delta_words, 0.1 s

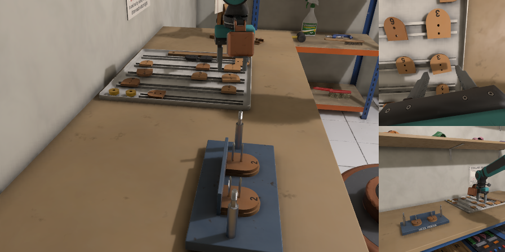R 132 357 1018, 0 100 0, 100 0 1, 64. Camera 1213, 0 48 87, 100 -1 0

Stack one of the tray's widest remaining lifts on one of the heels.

R left 1 down 8 near 1 tipaway 0
